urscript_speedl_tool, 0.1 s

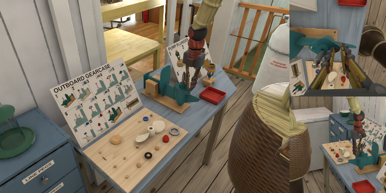R 231 591 895, 0 100 0, 81 0 -59, 17. Base. Camera 764, 0 60 80, 100 0 0

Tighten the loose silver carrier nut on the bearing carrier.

speedl(in_tool([0.000, -0.003, 0.039, -0.02, -0.04, -0.76]), a=5)
rq_move(221)
set_base([0.000, 0.000, 0.00])
